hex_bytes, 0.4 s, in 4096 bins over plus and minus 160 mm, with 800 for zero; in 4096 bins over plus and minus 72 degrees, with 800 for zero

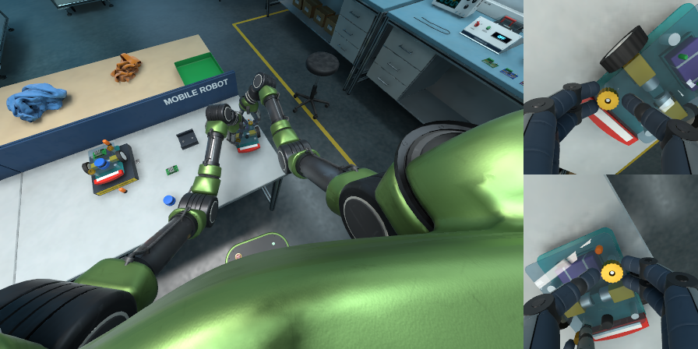R -60 706 639, 0 100 1, 100 0 -3, 23, tips 0 -20 145, 12 20 147, -12 20 147. L -118 705 531, -1 100 0, 53 0 85, 24, tips 0 21 146, 12 -20 146, -12 -20 146. Base. Camera 1633, 0 90 43, 100 0 0

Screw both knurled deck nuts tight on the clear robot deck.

8087F980B8007FE80EDAE80082A7FF8007C07FF8007CC7FF7FD80480A8077EC800DB08007BD7FF800835801800832801800800800
